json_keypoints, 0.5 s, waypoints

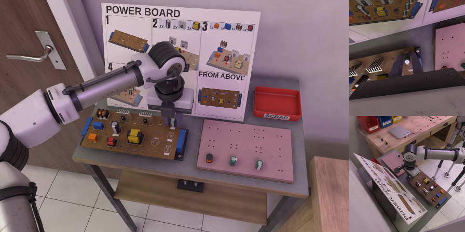R 743 158 47, 0 0 -100, 31 -95 0, 24. Camera 376 -95 675, 49 33 -80, 49 -87 -6
{"arm": {"points": [742.5, 158.8, 167.2, 735.8, 179.1, 47.2, 749.4, 137.8, 47.3]}}

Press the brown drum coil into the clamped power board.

{"arm": {"points": [735.2, 136.0, 217.8, 727.2, 160.1, 97.7, 743.4, 111.2, 97.9]}}
